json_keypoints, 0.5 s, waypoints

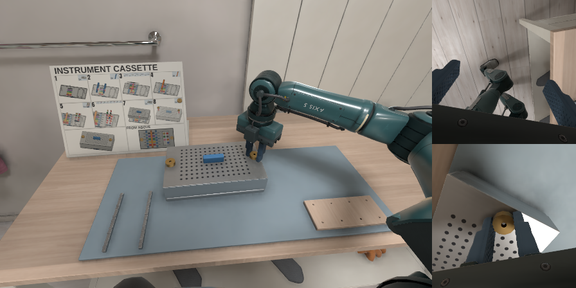R 469 -285 906, 0 0 -100, -88 -47 0, 25. L 287 423 982, 1 1 -100, 79 -62 0, 110. Base. Camera 108 -30 1309, 71 -27 -65, -35 -94 0
{"right": {"points": [468.9, -285.0, 1025.5, 488.7, -274.5, 905.5, 448.8, -295.5, 905.5]}, "left": {"points": [286.3, 422.0, 1102.1, 338.0, 382.9, 982.0, 235.8, 463.3, 982.2]}, "base": [0.0, 0.0, 0.000]}

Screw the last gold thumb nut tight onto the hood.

{"right": {"points": [469.6, -286.4, 1025.4, 478.3, -291.4, 905.4, 460.9, -281.2, 905.5]}, "left": {"points": [286.4, 421.8, 1101.8, 338.1, 382.7, 981.7, 235.9, 463.1, 981.9]}}
